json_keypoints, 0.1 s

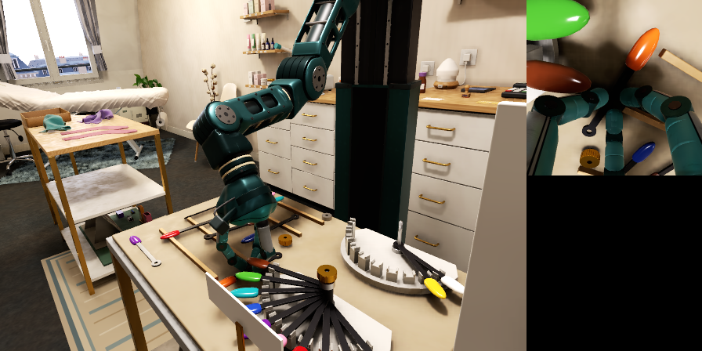R 581 70 27, 0 0 -100, -22 -98 0, 15, tips 0 -16 152, 14 8 152, -14 8 152. Base. Camera 942 423 377, -71 -61 -35, -63 77 -6
{"arm": {"points": [580.5, 70.8, 147.2, 584.5, 87.6, 27.2, 576.8, 53.3, 27.3], "thumb": [0.0, -15.9, 152.3], "index": [13.8, 8.0, 152.3], "middle": [-13.7, 7.9, 152.2]}, "base": [0.0, 0.0, 0.000]}

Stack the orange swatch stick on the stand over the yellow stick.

{"arm": {"points": [580.6, 70.9, 144.2, 584.5, 87.7, 24.1, 576.8, 53.0, 24.3], "thumb": [0.0, -16.4, 152.9], "index": [13.6, 7.8, 152.9], "middle": [-13.5, 7.8, 152.4]}, "base": [-0.1, 0.0, 0.000]}
